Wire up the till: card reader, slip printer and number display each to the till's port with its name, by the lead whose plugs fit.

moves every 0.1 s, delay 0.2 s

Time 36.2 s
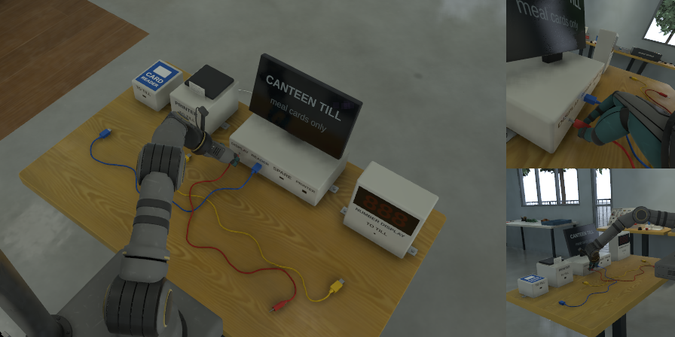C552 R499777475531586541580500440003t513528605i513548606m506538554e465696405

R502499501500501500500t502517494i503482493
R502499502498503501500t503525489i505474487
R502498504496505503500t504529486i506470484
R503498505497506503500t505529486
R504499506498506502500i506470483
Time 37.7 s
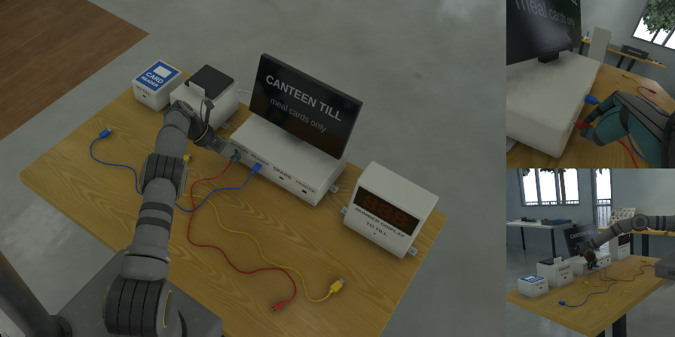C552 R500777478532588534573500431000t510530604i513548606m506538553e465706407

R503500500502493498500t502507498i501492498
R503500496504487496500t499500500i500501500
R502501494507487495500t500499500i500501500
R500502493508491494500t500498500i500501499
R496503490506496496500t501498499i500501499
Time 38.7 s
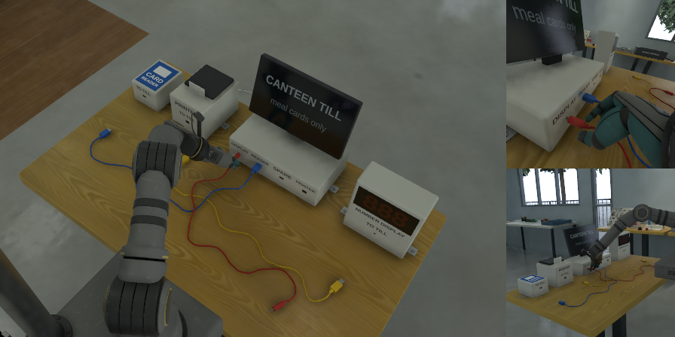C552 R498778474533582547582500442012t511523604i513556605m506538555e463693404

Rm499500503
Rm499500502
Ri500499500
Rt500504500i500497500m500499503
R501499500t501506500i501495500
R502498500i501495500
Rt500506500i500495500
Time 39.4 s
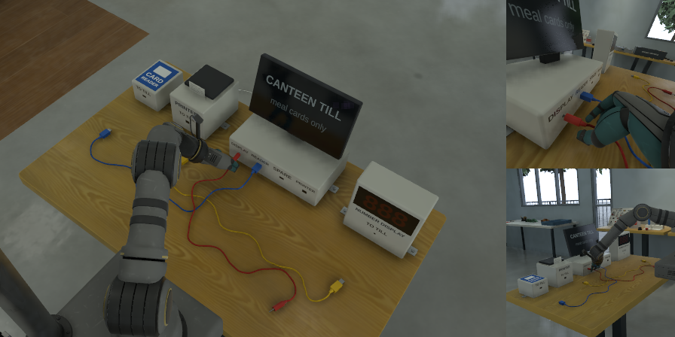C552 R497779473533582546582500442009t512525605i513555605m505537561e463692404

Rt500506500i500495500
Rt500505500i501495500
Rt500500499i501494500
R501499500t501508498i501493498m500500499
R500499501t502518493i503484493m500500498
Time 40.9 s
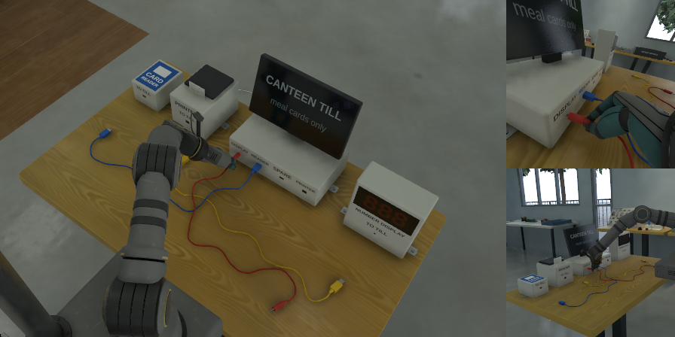C552 R497779474533583546581500442000t507542602i514544605m505537556e463695405

Rm500500498
Rm500500498
Rm500500498
R506492508t508512494i504480490
R504493504t508511495i504481491
R502495499t508510495i504482491
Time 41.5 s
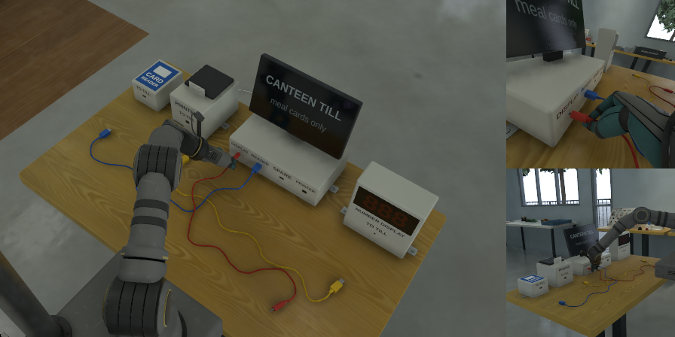C552 R497780475533583546581500441000t507545600i514543604m505538555e463696405

R501497496
R501499494t507510496i503484492m500500498
R502499496t508510496
R503498500t507508497i502489495
R504498503t506502500i500496498
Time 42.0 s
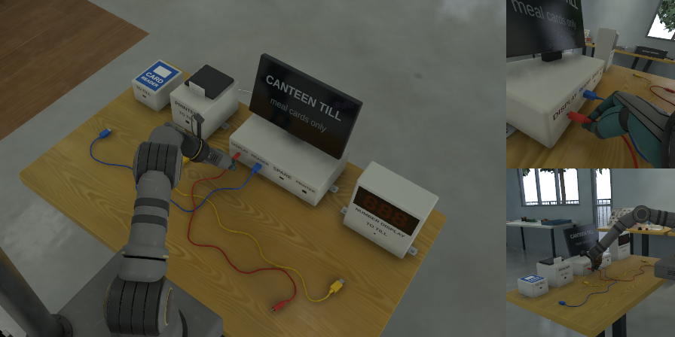C552 R498780474533582547582500442000t507544601i515540603m505538553e463694405

R505498505t506500500i500498499
R506498507t506502500i500496498
R507498508t507505499i501494498
R508497509t507507498i501492496
R509497510t508509497i502489495
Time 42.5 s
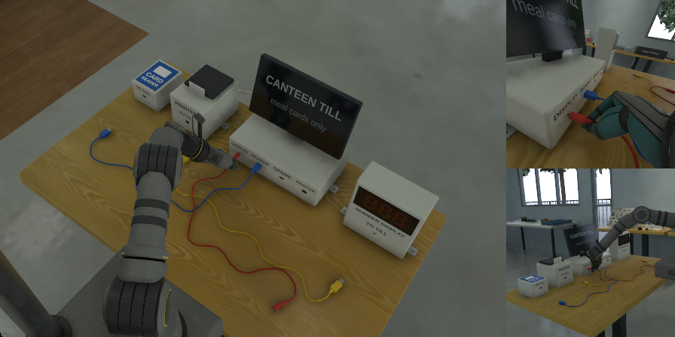C552 R498780475533582547582500442000t506542601i515540603m505538552e464695405

Rt508510496i502487494
Rt509511495i503486493
hold
hold
hold
R503498499t509511496
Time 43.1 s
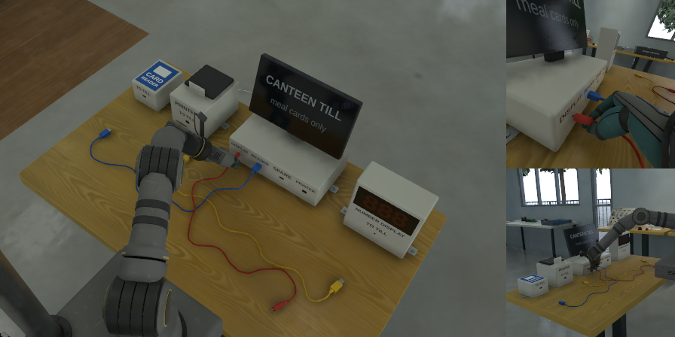C552 R500781476533582547581500442000t505542601i515540603m505538552e464697405

R501499495t508505499i501494497m500500502
R500499494t507492502i499505500m500499506
R499498495t507484503i498514502m500498508
R497496494t507483503i498516503m500499505
R495494493t507484503m500500503
R494494493t502493501i499505501m500500503
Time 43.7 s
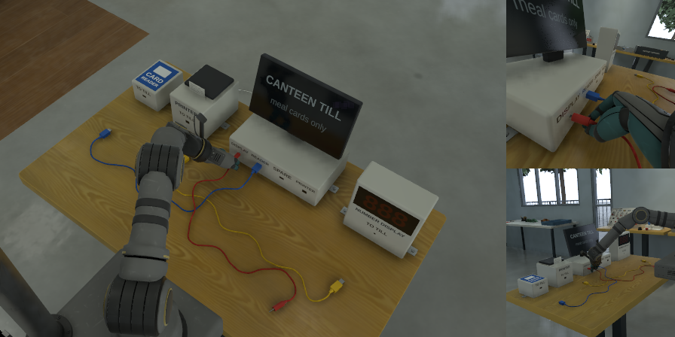C552 R499781475533582547582500442000t507537602i515542603m505537557e464696405

R496494494t500498500m500500502
Rt499501500m500500502
Rm500500502
hold
Rm500500501
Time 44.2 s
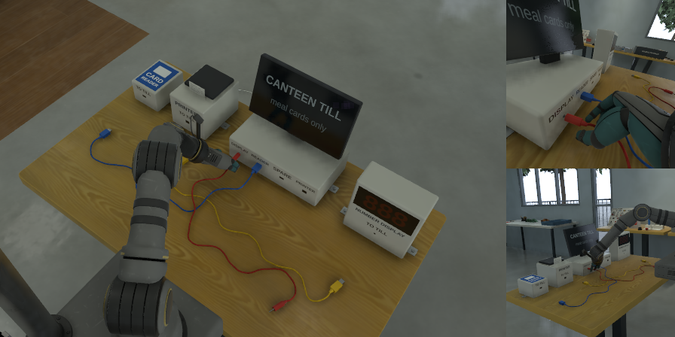C552 R497779473533582547582500442010t513523605i513555606m505537561e463692404

hold
R500500499t500504500i500496500
R500502498t500506500i501494500
R500504497i501494500
R501503497t500506500i501494500
Rt500505500i501494500
R501500499t500505500i501494500
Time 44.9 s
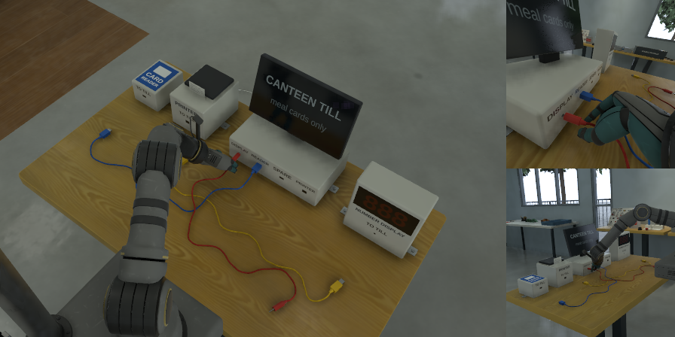C552 R497779472533582547582500442002t513528605i513550606m505536563e463692404

Rt500506500i500495499
R501500502t500504498i500495498
R501499504t501511496i502489496m500500498
R503499506t502518493i503484493m500500497
R504499507t502517494
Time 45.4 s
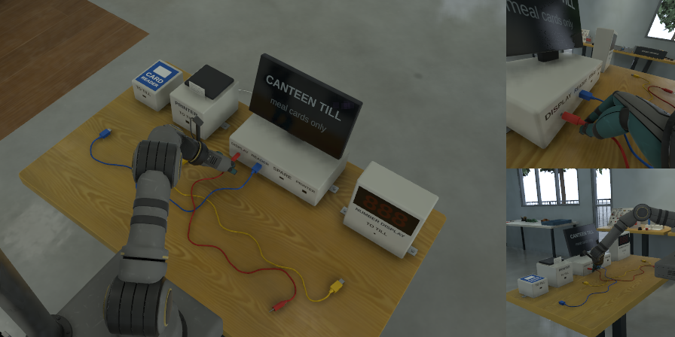C552 R497780472533582547582500442000t512534605i514542605m505536563e463692404

R506499507t504519493i503484492m500500497
R506500507t506520492i503483491m500500497
R507500508i503483491
R508499509m500500497
R509498511
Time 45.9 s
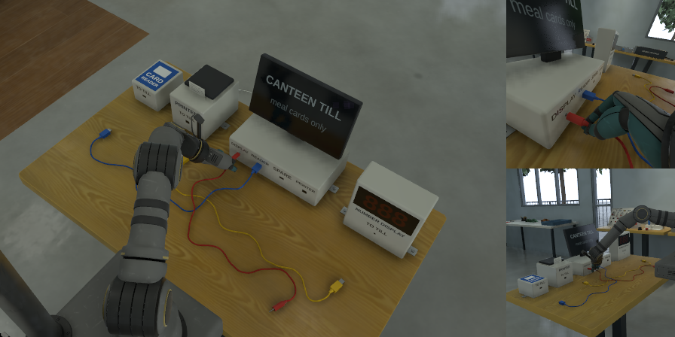C552 R498780474533582547582500442000t506538603i515538604m505537558e464694405

R510498512m500500497
hold
Rm500500498
hold
Rm500500498
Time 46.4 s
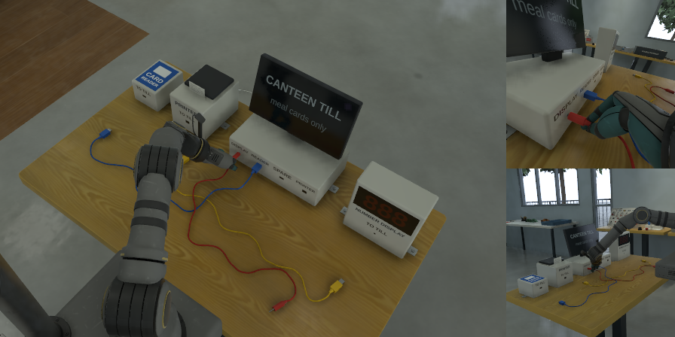C552 R498780475533582546581500442000t506542602i515538604m505537555e464696405

hold
R506497507t509513495i503485492
R504498502t508506498i501492496m500500501
R502500497t507492502i499506501m500501503
R501500496t506483503i497515502m500499504
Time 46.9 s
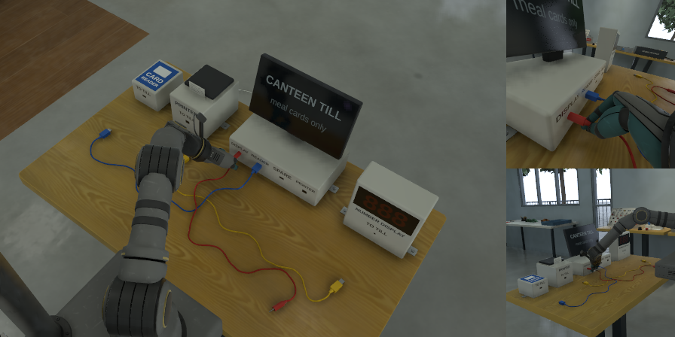C552 R499781475533582546581500442000t506542601i515538604m505538554e464697405

R501498497t505482503i495518502m500499507
R498496496t507482502
R495494495t503493500i499506500m500499503e493492498
R495493496t500499500m500500502e494492498
R496495497m500500501
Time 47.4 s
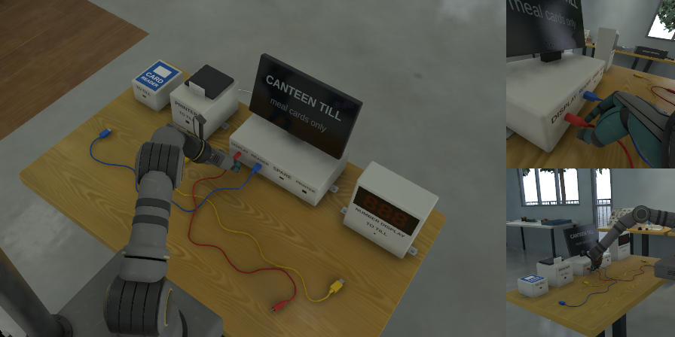C552 R499780474533582547582500442010t513523605i513554606m505537561e464694405

hold
R499498499
hold
hold
hold
R503499502t500503500i500498500
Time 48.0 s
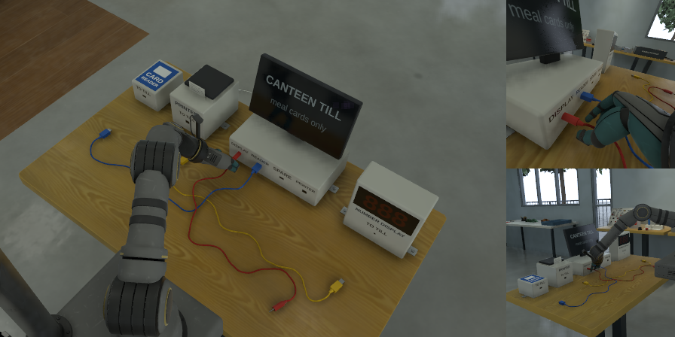C552 R497779473533582547582500442009t513524605i513555605m505537563e462692404

R504498504t500505500i500496500
Rt500505500i500496500
Rt500505500i500495500
Rt500505500i500495500
Rt500505500i501495500
R501499500t500500499i501495500
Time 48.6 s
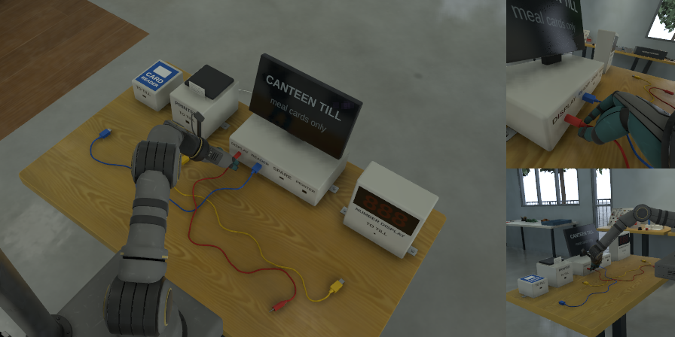C552 R498778474533582547582500442002t513529605i513550605m505537562e463693404

R502499501i501495500
R502499502t500506498i500496498
R502500503t501513496i501491496m500500498
R502499505t502515496i502490496m500500497
R503499506t502514496i502489495
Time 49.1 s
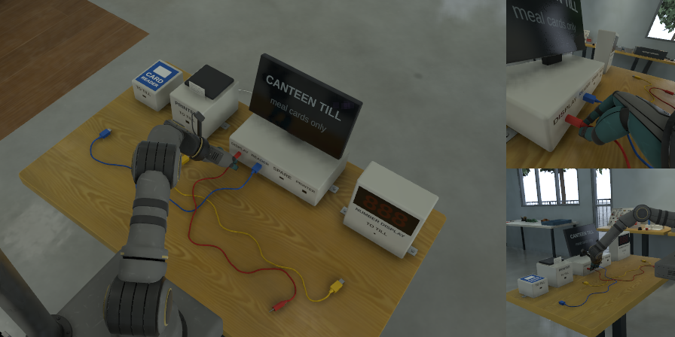C552 R498778475533582547582500442000t512530604i514545606m505537562e463693404

R504499507t503515495i503486494m500500497
R506499509t503516493i503483492m500500497
R506498511t504518492i503480491
R507497513t504519491i503478489m500500497
R507497513t505521490i504476488
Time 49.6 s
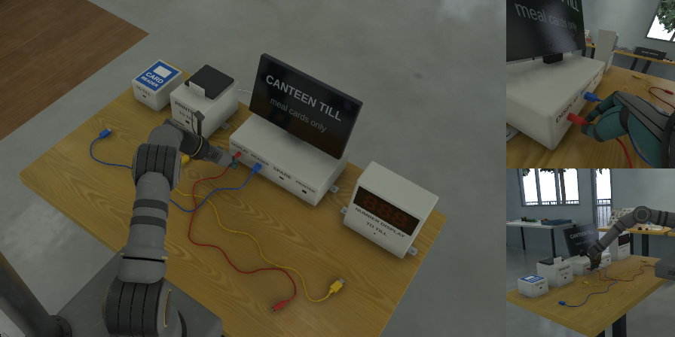C552 R498779475533582546581500442000t511536603i515547605m505537558e463695405

Rm500500498
R508496511m500500498
Rm500500498
hold
hold
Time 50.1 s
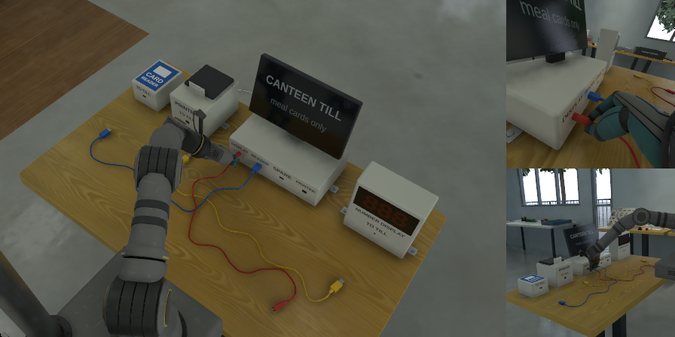C552 R499780477533583546581500441000t506540601i513547606m505537555e463698405

R504496501m500501499
R504498497
R503499495
R503499494
R502499495
R501498496
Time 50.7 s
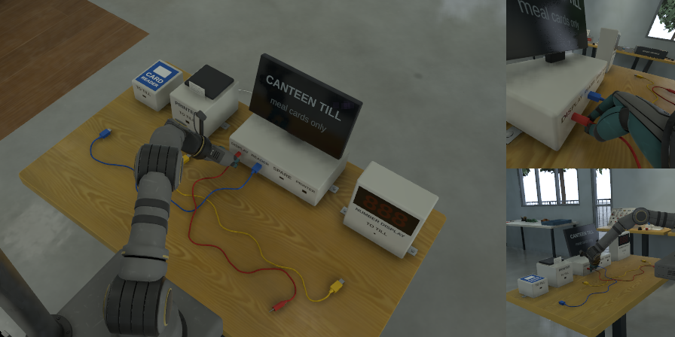C552 R499780477533582547581500442000t508539602i514544605m505538553e464697405

hold
Ri503482490
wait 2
R501498497t507514494i503485492
R501499497t505500499i500499498m500499504
Rt505484502i498515501m500499507
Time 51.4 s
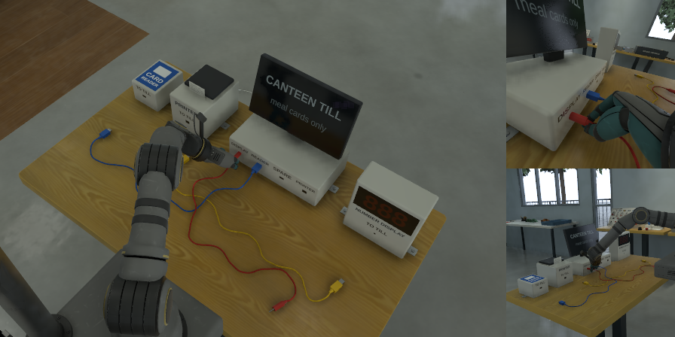C552 R499781476533582547582500442000t508539602i515541604m505538553e464696405

Rt505479503i498521502m500499508
Rt504481502
R500500499t501489501
Rm500500501
Rm500500501
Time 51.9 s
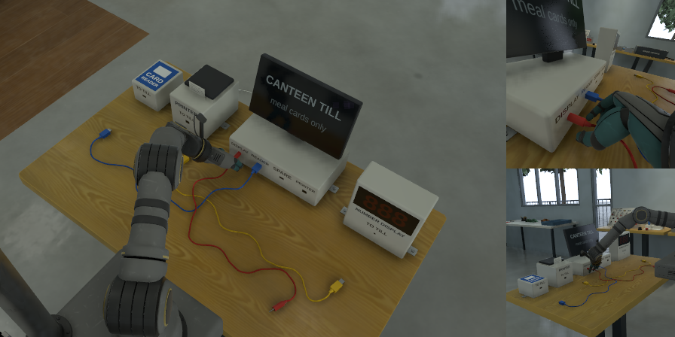C552 R499781475533582547582500442016t512520604i513560605m505537561e464696405

hold
R501498499t500499500i500501500
R499492496500496500500t500496500i500505500
R498485491500490500500
R500479482500481499500
R504478473501474500500
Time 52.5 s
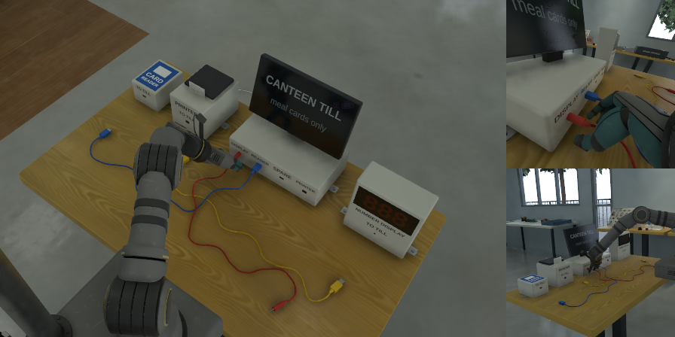C552 R499780475533582547582500443021t512516605i513563605m505537562e464694405

R511483464501469500500
R517490459500467500500
R520497456499466500500
R522501455499466501500
R522502456499467501500
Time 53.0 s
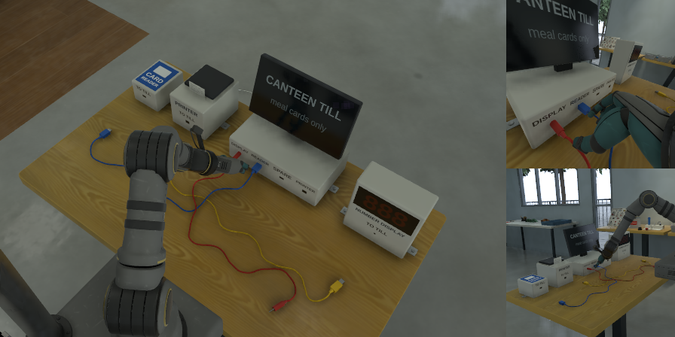C552 R501772464514581558597499477026t512513605i513566605m505537562e464674394

R521502457499467501500
R521501459500466501500
R520500459500464501500
R521500459501464501500
R522499459501463500500
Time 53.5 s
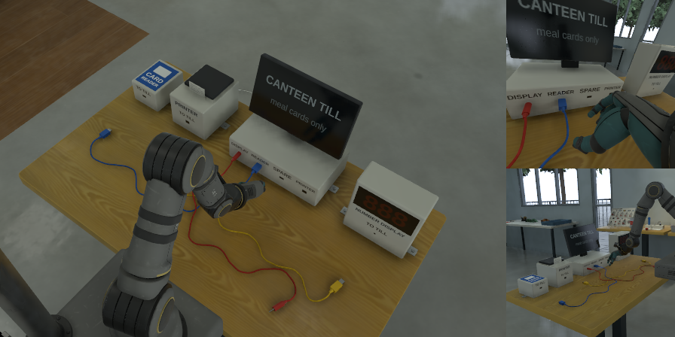C552 R510773446485581556597500526026t512513605i513566605m505537562e478665383

R522499460501463500500
R523499459501464500500
R523500459500464500500
R523501459500464500500
R522501459499463501500
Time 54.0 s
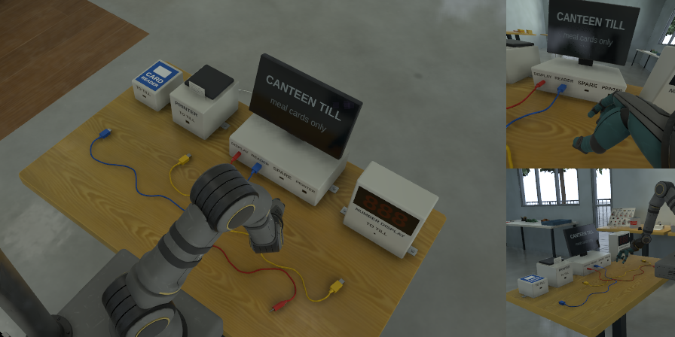C552 R518773428458581542570500571026t512513605i513566605m505537562e498665366

R521501458499464501500
R520501458499464501500
R520501458499464501500
R520501459499464501500
R520501460499464501500
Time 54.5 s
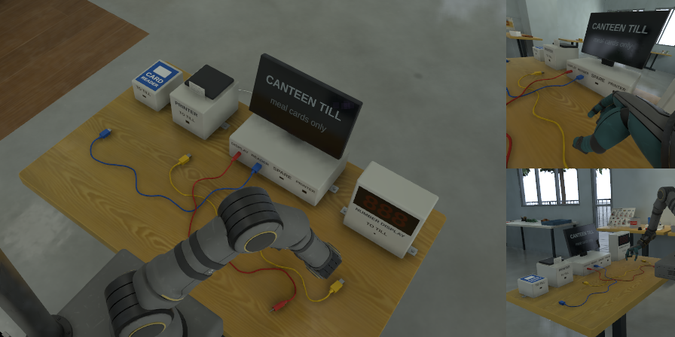C552 R528773410443581515525500597026t512513605i513566605m505537562e508673361

R520501460500465501500
R519500460500465501500
R517501462500467500500
R513503465500471500500
R506507471500478500500
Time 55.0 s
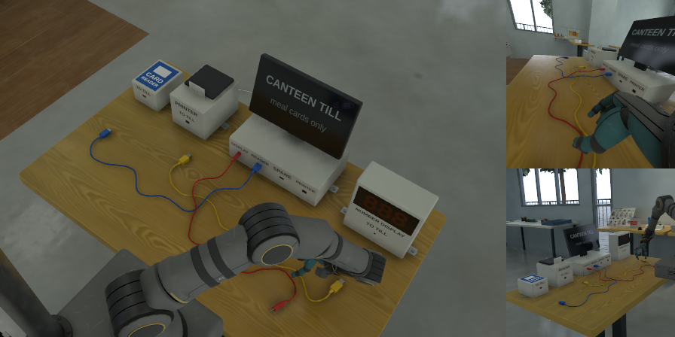C552 R537773391442580484473500596026t512513605i513566605m505537562e516686362

R499510478500485500500
R496510486
R495508493
R497504497499499500500
R498502499
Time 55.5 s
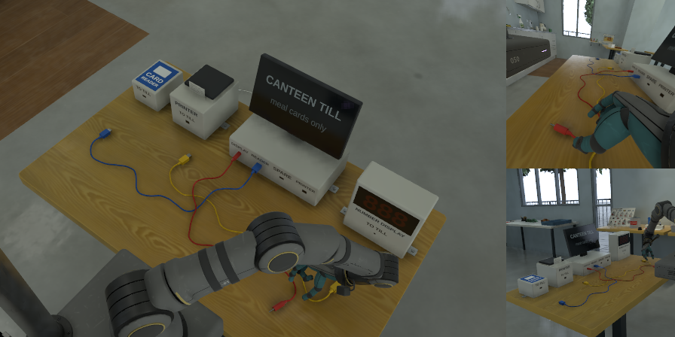C552 R539776379450580467444500583026t512513605i513566605m505537562e519693363

hold
hold
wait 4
R499499501
hold
hold
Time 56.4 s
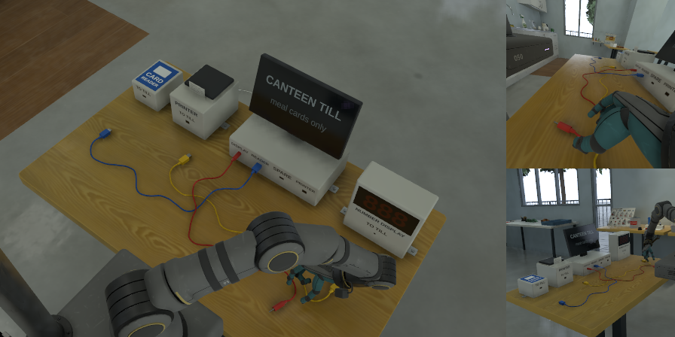C552 R539777378450580466443500583026t512513605i513566605m505537562e519693363

hold
R495505497500501500500t500503500i500498500
R489510494t500506500i500495500e497498505
R483516491500502500500t500506500i500495500e497498505
R480519491500502500500t500505500i500495500
R482519491500502500500t500505500i500495500
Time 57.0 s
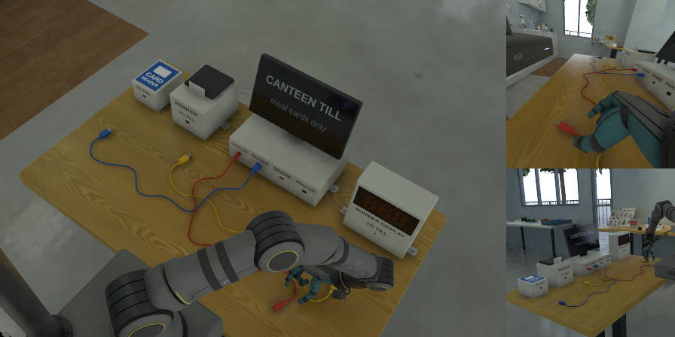C552 R537779377450580466444500583023t512515605i513565605m505537562e518692363

R486516493t500504500i500495500
R491511495t500505500i500494500
R495507497t500505500i500494500
Ri500494500
Rt500505500i501494500
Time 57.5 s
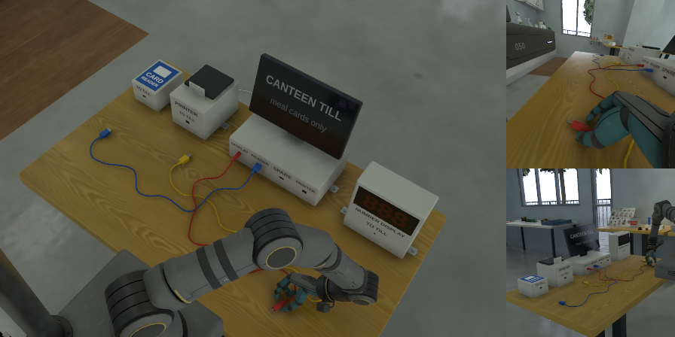C552 R530786374449580467446500584012t513522605i513557606m505537562e518692364

Rt499505500i500494500
R500502499t499506500i500493500
Rt499506499i501493499
Rt499503499i500495499
Rt500508497i502490496m500500499
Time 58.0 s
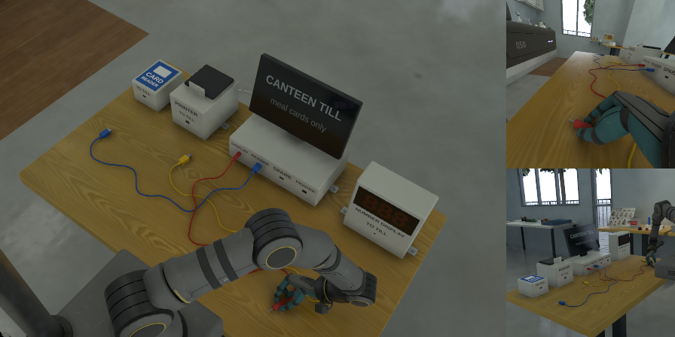C552 R529786374449580467446500584004t514527605i513551606m506537562e518692364

Rt500513495i502485494m500500497
Rt501516494i503483493
Rm500500497
Rm500500497
R500500499
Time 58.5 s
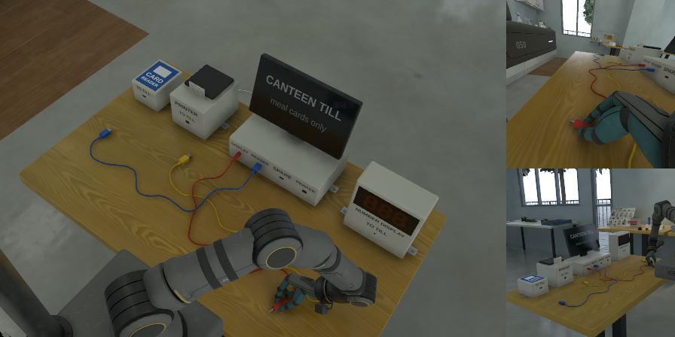C552 R529786374449580467446500584001t514529604i513549606m506537560e518692364

R500493499500503500500m500500497
R501483500500507500500
R502468502500514500500t501513496i502486495m500500497
R504459506500521500500t501509498i501491497
R507464513500527500500t500507498i500492497
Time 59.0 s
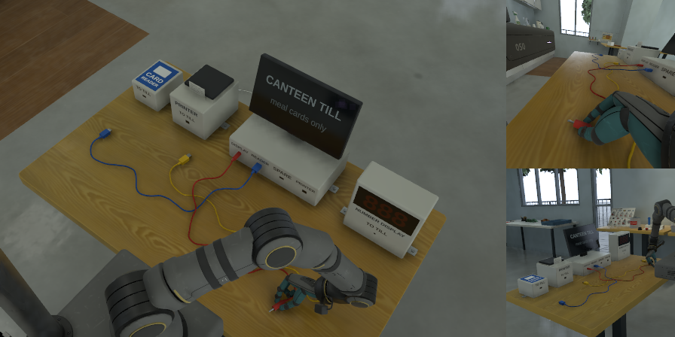C552 R529784373448580469449500586001t513529604i514549606m506537556e517690364

R511475519500531500500m500501499
R513486524500533501500
R514492526500534501500t501508498
R514496527501534500500
R514497527501534500500t501509497
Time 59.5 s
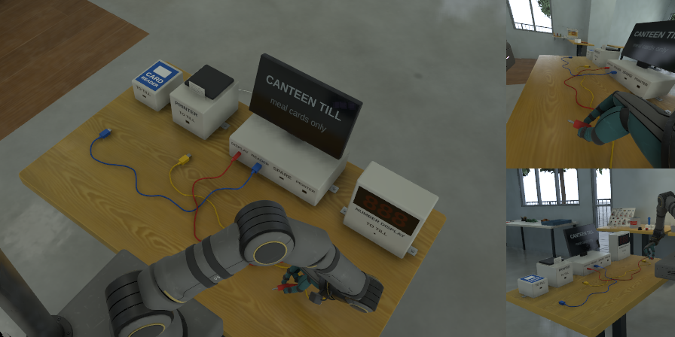C552 R532772380441580491485500599003t513528605i513549606m506538554e513679360

R514498527500534500500e491485494
R514497526500534500500t502511497i502490497
R514498524500534500500t502512496i502488496
R515499521500534499500t502513496i503487495m500500499
R517500519500534499500t501511497i502488496
